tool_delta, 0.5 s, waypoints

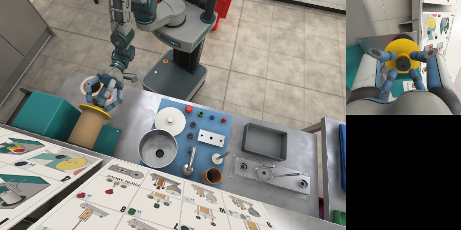R -272 615 290, -28 0 -96, -75 -63 22, 51, tips 0 -35 157, 35 0 157, 0 35 157, -35 0 158. Base. Camera 850, 2 93 37, 100 -2 0

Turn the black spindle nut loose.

R500499499502499626501t500500500i499500500m500500500r500500500 B500500500
